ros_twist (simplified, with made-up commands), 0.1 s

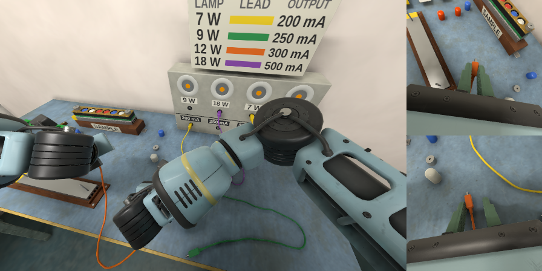R 429 113 19, 71 -2 -70, -3 -100 0, 33. L 462 327 134, 55 48 -69, 66 -75 0, 12. Base. Head 0 46. Camera 212 0 460, 70 0 -72, 0 -100 0

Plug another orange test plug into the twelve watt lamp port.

right_twist: {linear: {x: 0.023, y: -0.002, z: 0.002}, angular: {x: 0.00, y: 0.00, z: 0.00}}
right_gripper: {position: 0.033}
left_twist: {linear: {x: 0.000, y: 0.000, z: 0.000}, angular: {x: 0.00, y: 0.00, z: 0.00}}
left_gripper: {position: 0.000}
cmd_vel: {linear: {x: 0.000, y: 0.000}, angular: {z: 0.00}}
head: {pan: 0.00, tilt: 0.00}
